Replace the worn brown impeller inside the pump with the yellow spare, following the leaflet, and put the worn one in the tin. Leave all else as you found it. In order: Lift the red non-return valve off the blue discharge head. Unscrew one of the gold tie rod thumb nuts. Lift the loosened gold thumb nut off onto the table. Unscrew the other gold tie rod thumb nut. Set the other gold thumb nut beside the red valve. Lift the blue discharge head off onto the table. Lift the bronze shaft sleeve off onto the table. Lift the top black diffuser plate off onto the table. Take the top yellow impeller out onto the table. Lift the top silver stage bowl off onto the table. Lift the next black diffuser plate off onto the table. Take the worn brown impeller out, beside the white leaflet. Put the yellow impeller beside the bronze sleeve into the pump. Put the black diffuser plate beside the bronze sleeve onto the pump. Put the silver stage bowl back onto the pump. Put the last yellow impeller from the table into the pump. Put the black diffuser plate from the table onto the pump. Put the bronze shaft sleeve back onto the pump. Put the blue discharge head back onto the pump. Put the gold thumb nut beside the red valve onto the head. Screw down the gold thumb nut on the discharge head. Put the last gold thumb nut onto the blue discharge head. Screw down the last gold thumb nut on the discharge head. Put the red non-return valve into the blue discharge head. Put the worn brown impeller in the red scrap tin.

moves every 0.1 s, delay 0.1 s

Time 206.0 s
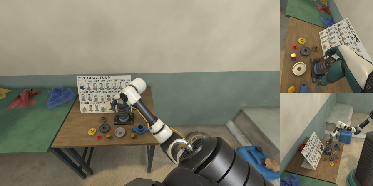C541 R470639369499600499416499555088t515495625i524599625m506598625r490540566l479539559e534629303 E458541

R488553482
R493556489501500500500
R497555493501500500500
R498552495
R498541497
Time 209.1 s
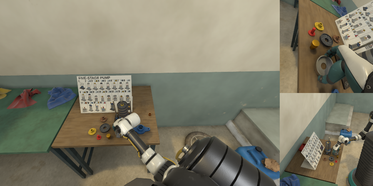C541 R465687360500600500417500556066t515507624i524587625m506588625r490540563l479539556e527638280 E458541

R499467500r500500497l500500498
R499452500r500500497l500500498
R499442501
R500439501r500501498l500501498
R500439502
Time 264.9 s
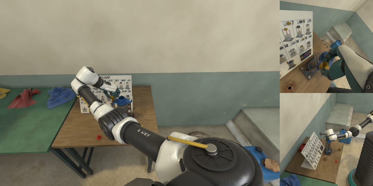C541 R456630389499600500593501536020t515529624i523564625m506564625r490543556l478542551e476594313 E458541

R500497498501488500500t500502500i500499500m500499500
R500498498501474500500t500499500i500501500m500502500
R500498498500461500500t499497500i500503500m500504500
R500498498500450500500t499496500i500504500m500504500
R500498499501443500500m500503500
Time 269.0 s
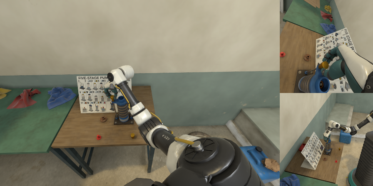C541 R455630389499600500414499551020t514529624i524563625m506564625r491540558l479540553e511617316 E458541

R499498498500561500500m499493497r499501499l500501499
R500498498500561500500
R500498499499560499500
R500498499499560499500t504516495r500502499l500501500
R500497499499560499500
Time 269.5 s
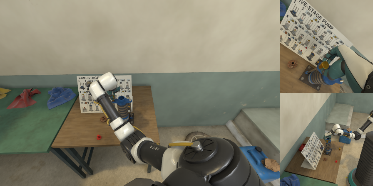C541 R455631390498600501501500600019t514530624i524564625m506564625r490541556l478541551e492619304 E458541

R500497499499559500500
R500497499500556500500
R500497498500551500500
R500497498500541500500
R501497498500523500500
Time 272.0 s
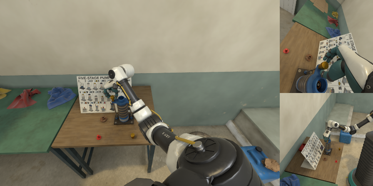C541 R455631390500600502402500517032t515523624i524570625m507570626r490540565l478539557e512612322 E458541

R500497498500456500500
R500498497500463500500l501500501
R500497497500476500500
hold
hold
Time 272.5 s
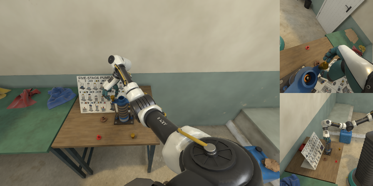C542 R455630389499600500414499449032t515523624i524570625m507570626r490540566l479539559e502593331 E458541

hold
hold
Rt500505500i500495500m500494500
hold
Ri500495500m500494500
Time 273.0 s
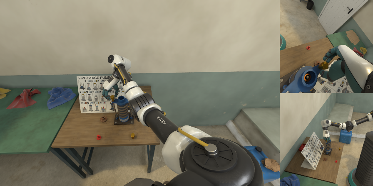C541 R455630389499600501415500448030t515524624i524569625m507569626r490540566l479539559e502592331 E458541

Rt500499500i500495500m500496500
Rt500505499i500498500m500497499
Rt501510498i499498499m499496498r500500497l500500497
R500499499500502500500t501512497i499498498m499496497
R500499499500514500500t501512497i499497499m500495498r500500497
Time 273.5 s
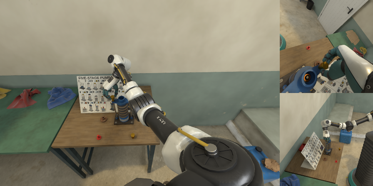C541 R455630389499600501414500448021t515528624i523564625m506564625r490540564l479540558e502592331 E458541

R500498498500527500500t501512497i500495499m500494498r500500497l501501498
R500498497500536501500t501512497i499494499m500493498l501501498
R500498498500540501500t501514496i499493498m500492497r500500497l501501498
R500499498500548501500r500500497l500500498
R499499498500555500500t502516496i499493498m500491497l500500498
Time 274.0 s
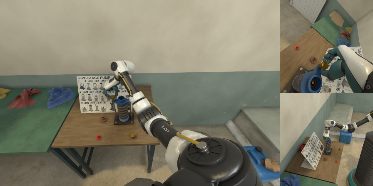C542 R455630389499600501400499508020t515529624i524563625m507563625r490540560l479541554e512610323 E458541

R499498498499559501500r500501497l500500498
R499498498499560501500l500501498
R499498498499560500500t503516495
R499498498500561500500
R499499498500561500500m499491496r499501499
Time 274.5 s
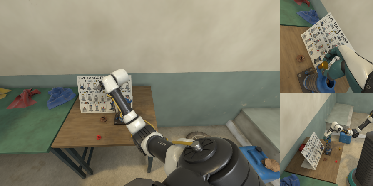C541 R455630390498600500446499584020t514529624i524563625m507564626r491541557l479541551e505620310 E458541

R500498498499560499500
R499498498499561499500
R499498499499561499500
R499498498499560499500
R500498498499558500500
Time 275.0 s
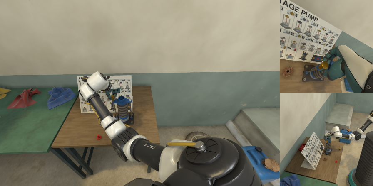C541 R455631390498600501546500589020t515529624i524564625m506563625r490542556l478542551e486614304 E458541

R500498498499552500500
R500498498499544500500
R500498498500528499500
R500497498500512499500
hold
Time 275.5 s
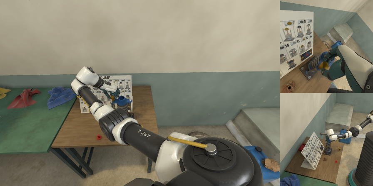C541 R456631390500600501593500537020t515529624i524564625m506563625r490542556l478542551e476595313 E458541

hold
hold
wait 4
R500497498500495501500t501509498i499496499m500495499r500501500
R500497499500488501500t500501500i500499500m500499500r500500499
R500497499500474500500t500498500i500502500m500502500r500499500
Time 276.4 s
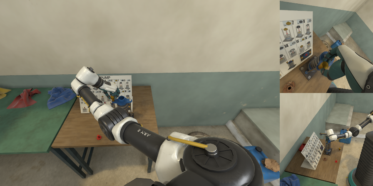C541 R456630389499600500592501540020t516529624i523564625m506563626r490542556l478542551e477597312 E458541

R499498498501461500500t500496500i500504500m500504500r500499500
R499498498501449500500t500496500i500505500m500505500
R500499498501443499500t500497500r500501500
R501498499501441499500
R501498499501440499500m500502500r500499502l500500503
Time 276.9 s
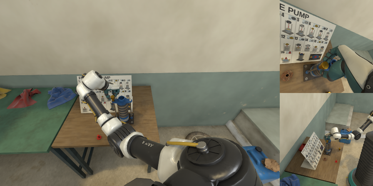C541 R455630390499600500546501589030t515524624i524569625m506569626r490541556l478542551e485612305 E458541

R501498499501440500500r500499506l500499503
R500498498501440500500r500499505l501498506
R500498498501440500500l501498504
R500498498501440500500i500501500r500500502l500500503
R500498499500439500500r500500502l500500502
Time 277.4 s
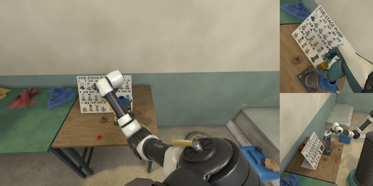C541 R455630390499600501439499579032t515524624i524570625m506570626r490540562l479539557e507620312 E458541

R500498499500439500500r500500502
R500497499500441500500r500500502
R500498498500442500500r500500502l500500501
R500497498500448500500r500500502
R500497498500456500500
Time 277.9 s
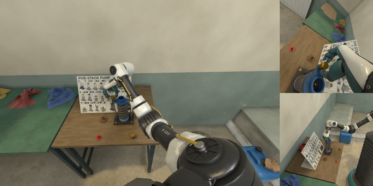C541 R455631390500600501400500499032t515524624i524571625m506571626r490540565l479539559e510608324 E458541

R500498498500462500500
R500498498500474500500
R501497498500488500500
hold
hold
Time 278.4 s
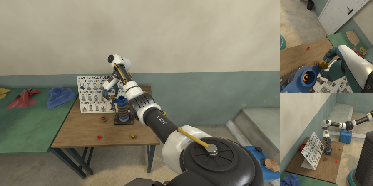C542 R455630389499600501415499447032t515524624i524571625m506571626r490540566l478540559e502592332 E458541

R500498498
hold
hold
R499499498
hold
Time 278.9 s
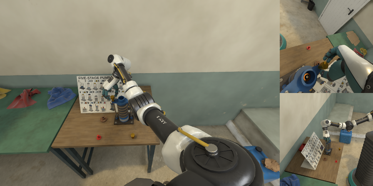C541 R455630390499600501415499447032t515524624i524571625m506571626r490540566l478540559e501591332 E458541

hold
hold
Rt500505500i500495500m500494499
hold
Ri500495500m500494500
Rt500499500i500495500m500496500
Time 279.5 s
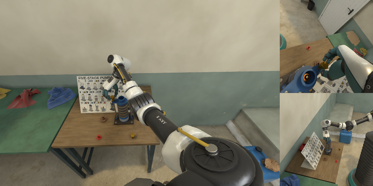C541 R455631390499600501415499447024t515526624i524566625m506565625r490540566l478540559e501591332 E458541

R500498497t500504499i500498499m500500499
Rt501510497i499497498m500498498r500500498l501500498
Rt501517495i499495498m500495497r500500497
Rt502517495l501500497
R499497498500505500500i499494499m500494498r500500497
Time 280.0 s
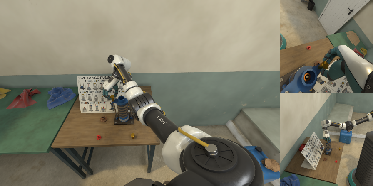C542 R455631389499600501415499447020t515529624i523564625m506564624r490540564l479540558e501592331 E458541

R499498497500518500500i499493498r500500497l500500498
R500498497500530500500r500500497l500500498
R500498497500538500500r500500497l500500498
R500498498500544501500l500501498
R499498498500552501500i499494499r500501497l500501498
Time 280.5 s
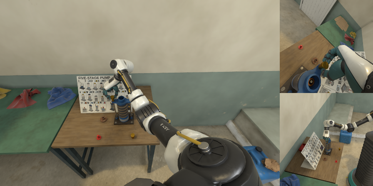C542 R455631389500600501401500486020t514529624i524563625m506563624r490540560l479540554e508603327 E458541

R499498498500558501500
R499498498499560501500t503515496l500501498
R499498498500561501500i499494498r499501499
R499498498500561500500
R499498498500560500500
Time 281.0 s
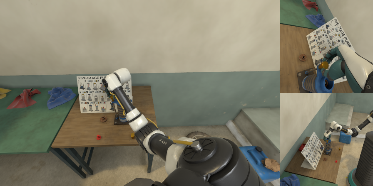C541 R455631390499600500434499575020t514529624i524563625m506564624r490541557l478541551e508619312 E458541

R499498498499561500500t504515496m499493498r500501499
R499498498500561500500
R499498498500561499500
R499498498500560499500
R499498498499559500500
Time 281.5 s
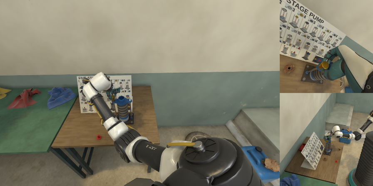C541 R455631390498600500531500595020t515530624i524564625m505564625r490542556l478541551e489617303 E458541

R499497499499557500500
R499497499499551500500
R500497498500542499500
R500497498500524499500
R500497498500509500500
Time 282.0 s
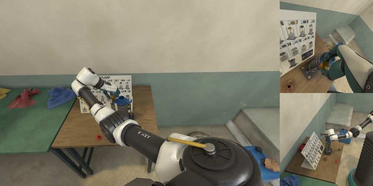C541 R455631390499600501592500539020t515530624i524564625m505564625r490542556l478541551e477597312 E458541

hold
hold
R500497498500495500500t502509498i499495499m500495498
R500498498500488500500t500502500i500499500m500499500
R499498498500474500500t500499500i500502500m500502500
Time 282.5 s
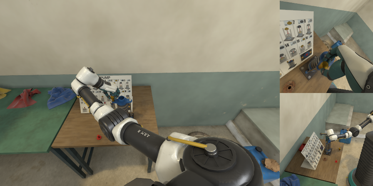C541 R455631389499600501592501540020t516529624i523565625m505563625r490542556l478541551e476595313 E458541

R499498499500461500500t499497500i500503500m500504500
R500498499501451500500t499496500i500504500m500504500
R501498499501445500500
R501499498501441499500
R501498498501440499500t500499500m500502500r500500503l500499501
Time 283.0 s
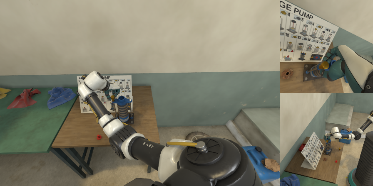C541 R455631390498600500538501592029t515525624i524570626m505568625r490542556l478541551e484612305 E458541

R501498498502440499500t500499500m501502500r500499504l500498505
R500498499501439500500t500499500r500498507l500499504
R500498499501439500500l500499503
R500497499500439500500t500499500r500500503l501500502
R500498498500440500500r500500502
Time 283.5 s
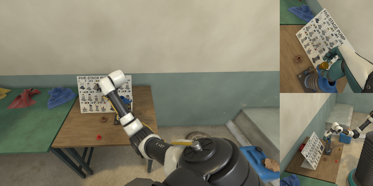C541 R455631390499600501439499580031t515524624i524570626m506570625r490540563l478540556e503621308 E458541

R500498498500440500500r500500502l501500502
R500498499500440500500r500500502l500500502
R500498499500442500500
R500497499500448500500r500500501l500500502
R500497498500457500500
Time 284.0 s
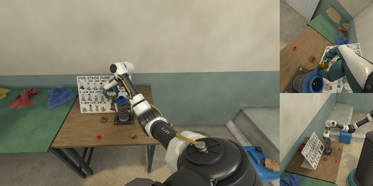C541 R455631390499600501401500490032t515523624i524570626m506570625r490541566l478540558e510608324 E458541

R500497498500463500500
R500497497500475500500
R500497498500488500500
hold
R501498498
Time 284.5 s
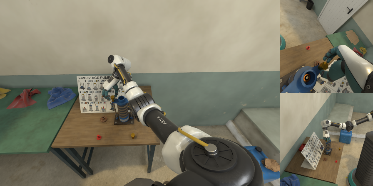C542 R455631389499600500415499448032t515523624i524570626m506570625r490540566l479539560e502592331 E458541

hold
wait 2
Rt500503500i500496500m500497500
Rt500505500i500494500m500495500
hold
Rt500501500i500495500m500495500
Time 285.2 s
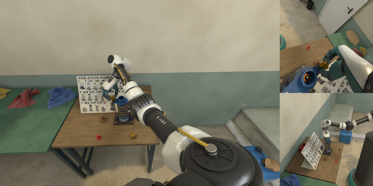C541 R455631389499600501415499448024t515526624i524565626m506566625r490540566l479539560e502592331 E458541

Ri500499500m500501500
Rt500507499i499497499m500498499r500500499l500500499
Rt501514497i499494498m500496498r500500497l500500497
Rt501515496i499493498m500494498l501500497
R500498498500501500500t501516496i499492498m500494499r500500497
R500498498500511500500i499491498r500500497l501501498
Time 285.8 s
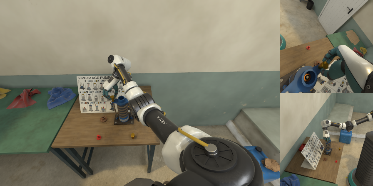C542 R455631389499600501415499448020t515528624i524563625m506563624r490540563l479540557e501592331 E458541

R500499498500524500500t501513497i499492498l501500498
R500499498500534500500i499493498m499496498r500500497l500500498
R500499498500540501500t503515496i499492498m499495498r500500497l500500498
R500499498500547501500t504517495i498492497m500494497l500500498
R500499498500555501500i498491497r500501497l500501498
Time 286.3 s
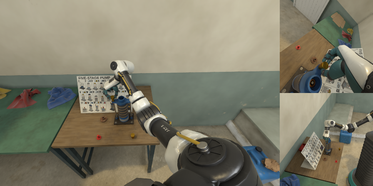C541 R455631390499600501400499495020t514528624i524562626m506563625r490540559l479540554e509605326 E458541

R499499498499559500500l500501498
R499498498499560500500
R499498498500560500500
R499498498500561500500r499501499l500501499
R499498498500562500500
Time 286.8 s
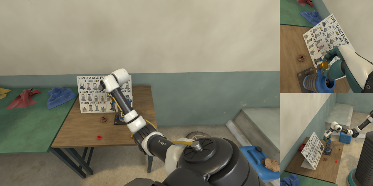C541 R455631390499600500442499582019t514529624i524563626m507563624r490541557l478541552e506620311 E458541

R500498498500561500500
R499498498500561499500t505516495m499493497r500502499
R499498498500561499500
R499498498499560499500
R499498498499558500500
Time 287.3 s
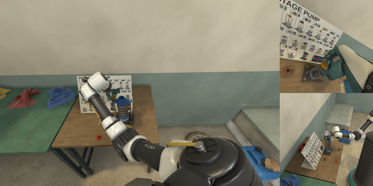C541 R455631390498600500542500591019t515529624i524563626m506563624r490543556l478542551e487615304 E458541

R499498498500553500500
R499498498500547500500
R500497498499532499500
R500497498499515499500
Rt504515496m500494498
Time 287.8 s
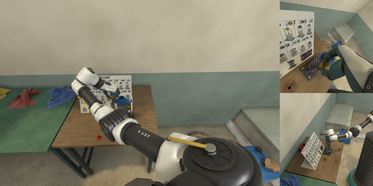C541 R455631390499600501593500537019t515529624i524563626m506563624r490543556l478542551e476594313 E458541

Rt503511497i499492498m500496499
hold
R500498498500499500500t502507498i499495498m500497499
R499498498500494500500t500502500i499499500m500499500
R499498498500486500500t500499500i500501500m500501500
R499498498500472500500t500497500i500503500m500504500
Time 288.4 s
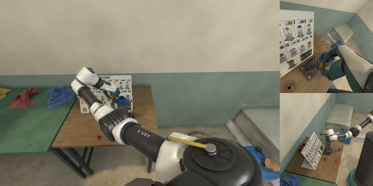C541 R455631390500600501591500541021t515528624i524565626m506564625r490543556l478542551e476595313 E458541

R500499498500459500500t500495500i500506500m500505500r500499501l500500501
R500499498501449500500i500506499m500506500r500498504l500498504
R501498499501443500500i500504499l500499503
R501498499501440500500t500499500i500501499m501501500r500498506l500499504
R501498499501439499500i500499500r500500504
